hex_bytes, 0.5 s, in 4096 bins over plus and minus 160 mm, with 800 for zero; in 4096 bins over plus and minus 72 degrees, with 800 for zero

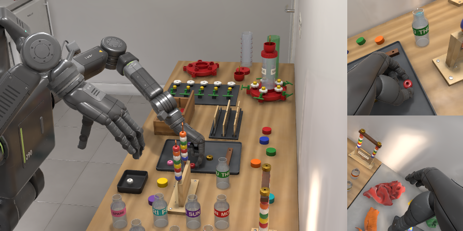R -149 482 824, 0 100 0, 98 0 -20, 96, tips 15 -12 123, 21 106 124, 4 106 125, -13 107 122, -28 104 102. L 15 894 1385, -7 94 -34, -98 0 20, 7, tips 15 -31 125, 16 -64 125, 6 -43 74, -10 -40 66, -22 -39 60. Base. Camera 914, -2 46 89, 100 5 0

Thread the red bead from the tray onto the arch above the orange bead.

800800800800800800000800800800800800800800800800800800800800800800838805774800800800FFF80C7847E280586F7D68007FE7BE8028017BD80F7F67BE800800800
